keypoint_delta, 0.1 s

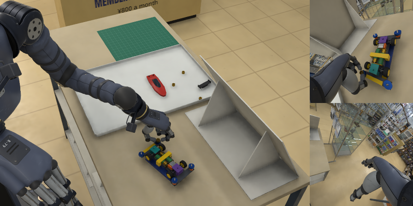R -190 542 341, 0 100 0, 90 0 -43, 96, tips 15 -12 123, 21 106 124, 4 106 125, -13 107 122, -28 104 102. L 14 977 810, 0 100 0, -100 0 -3, 6, tips 19 -31 107, 19 -61 108, 7 -45 69, -10 -42 63, -22 -41 57. Base. Camera 1010, 0 70 71, 100 0 0

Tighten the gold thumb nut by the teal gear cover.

R500500500t500500500 L500500500507500500494500500t501493498i501509498m500500499r500500500l500500500 B500500500
